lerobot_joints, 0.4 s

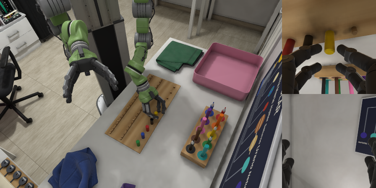R joints -9 -31 58 121 140 85 68, 535 -193 1184, 97 -11 -21, 9 99 -10, 126, tips 18 -74 147, 18 74 147, -18 74 147, -18 -74 147. L joints -33 -9 19 99 122 102 103, 510 51 816, 57 15 -81, -26 97 0, 24, tips 18 20 147, 18 -20 147, -18 -21 146, -18 20 147. Torso joints 688. Base. Camera 942 -183 1634, -57 21 -80, 43 90 -7
{"right_j1.pos": -8.6, "right_j2.pos": -31.5, "right_j3.pos": 58.4, "right_j4.pos": 121.3, "right_j5.pos": 140.2, "right_j6.pos": 84.5, "right_j7.pos": 67.8, "right_grip.pos": 100, "right_thumb_x.pos": 18.4, "right_thumb_y.pos": -73.9, "right_thumb_z.pos": 146.7, "right_index_x.pos": 18.4, "right_index_y.pos": 73.7, "right_index_z.pos": 146.7, "right_middle_x.pos": -18.4, "right_middle_y.pos": 73.7, "right_middle_z.pos": 146.7, "right_ring_x.pos": -18.4, "right_ring_y.pos": -73.7, "right_ring_z.pos": 146.7, "left_j1.pos": -32.8, "left_j2.pos": -8.6, "left_j3.pos": 19.4, "left_j4.pos": 99.3, "left_j5.pos": 122.2, "left_j6.pos": 102.3, "left_j7.pos": 102.6, "left_grip.pos": 19, "left_thumb_x.pos": 18.5, "left_thumb_y.pos": 20.2, "left_thumb_z.pos": 146.6, "left_index_x.pos": 18.4, "left_index_y.pos": -19.7, "left_index_z.pos": 147.0, "left_middle_x.pos": -18.4, "left_middle_y.pos": -20.6, "left_middle_z.pos": 146.3, "left_ring_x.pos": -18.4, "left_ring_y.pos": 20.4, "left_ring_z.pos": 146.5, "t1.pos": 688.0, "forward.pos": 0.0, "left.pos": 0.0, "turn_left.pos": 0.0}

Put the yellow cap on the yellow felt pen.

{"right_j1.pos": -8.6, "right_j2.pos": -31.5, "right_j3.pos": 58.4, "right_j4.pos": 121.3, "right_j5.pos": 140.2, "right_j6.pos": 84.5, "right_j7.pos": 67.8, "right_grip.pos": 100, "right_thumb_x.pos": 18.4, "right_thumb_y.pos": -73.8, "right_thumb_z.pos": 146.7, "right_index_x.pos": 18.4, "right_index_y.pos": 73.6, "right_index_z.pos": 146.7, "right_middle_x.pos": -18.4, "right_middle_y.pos": 73.6, "right_middle_z.pos": 146.7, "right_ring_x.pos": -18.4, "right_ring_y.pos": -73.6, "right_ring_z.pos": 146.7, "left_j1.pos": -32.6, "left_j2.pos": -8.3, "left_j3.pos": 19.1, "left_j4.pos": 99.0, "left_j5.pos": 122.6, "left_j6.pos": 101.6, "left_j7.pos": 102.8, "left_grip.pos": 0, "left_thumb_x.pos": 18.5, "left_thumb_y.pos": 11.6, "left_thumb_z.pos": 146.7, "left_index_x.pos": 18.4, "left_index_y.pos": -11.6, "left_index_z.pos": 146.1, "left_middle_x.pos": -18.4, "left_middle_y.pos": -14.0, "left_middle_z.pos": 146.3, "left_ring_x.pos": -18.4, "left_ring_y.pos": 12.1, "left_ring_z.pos": 146.6, "t1.pos": 688.0, "forward.pos": -0.1, "left.pos": -0.1, "turn_left.pos": 0.0}
